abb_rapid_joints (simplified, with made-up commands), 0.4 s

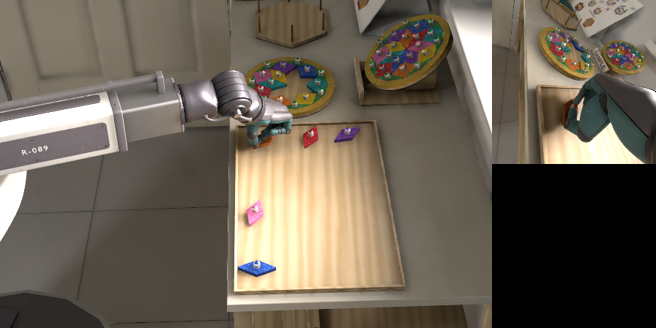R joints -30 88 88 23 -57 -39, 580 390 11, 0 0 -100, 46 89 0, 0, tips 18 34 103, 19 58 103, 7 34 83, -8 31 75, -17 31 67. Torso joints 511. Camera 874 -870 1154, -19 70 -68, 97 22 -4
MoveAbsJ [-29.9,88.0,87.6,22.5,-57.5,-39.5], v10, fine, tool0;
g_MoveTo 0.0;
Set_thumb [17.6,34.4,103.2];
Set_index [19.0,58.0,103.4];
Set_middle [6.6,34.4,83.4];
Set_ring [-8.2,30.9,74.9];
Set_little [-17.5,31.3,66.6];
Set_torso [511.4];

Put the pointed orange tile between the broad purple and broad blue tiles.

MoveAbsJ [-30.2,90.1,90.9,22.4,-59.7,-39.4], v60, fine, tool0;
g_MoveTo 0.3;
Set_thumb [17.5,36.7,102.7];
Set_index [18.9,55.2,102.5];
Set_middle [6.6,32.9,78.5];
Set_ring [-8.1,29.2,69.0];
Set_little [-16.5,31.3,63.6];
